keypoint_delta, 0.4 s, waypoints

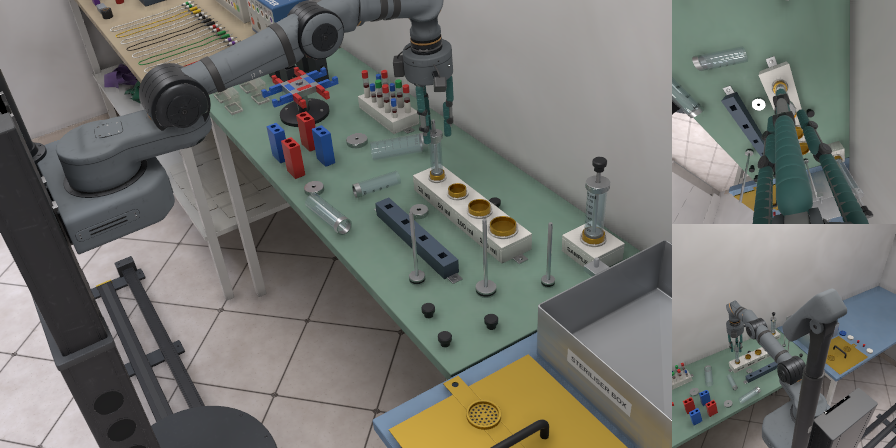R 96 901 1478, 2 100 1, 61 -2 79, 43. Base. Camera 1069, -8 60 79, 99 13 0

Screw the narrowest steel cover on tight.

R500500500523500488478501510
